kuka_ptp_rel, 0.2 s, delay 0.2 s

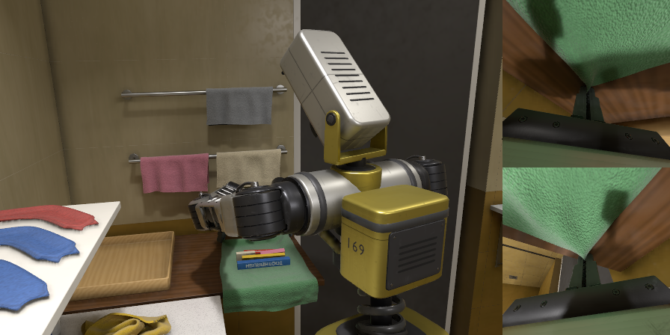R joints 78 18 -94 68 62 -86 116, 565 -151 20, 19 -30 -93, 88 48 3, 3. L joints 72 7 -78 48 51 -75 71, 638 98 22, 35 14 -93, -46 89 -3, 3. Torso joints 411. Base. Camera -528 501 571, 89 -41 -23, -42 -91 -3

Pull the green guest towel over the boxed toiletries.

R: PTP_REL {A1 0.00, A2 -0.11, A3 -0.23, A4 -0.31, A5 -1.04, A6 0.81, A7 -0.03}
R: GRIP(3.0)
L: PTP_REL {A1 -0.11, A2 -0.08, A3 -0.08, A4 -0.32, A5 -0.71, A6 1.37, A7 -0.03}
L: GRIP(3.0)
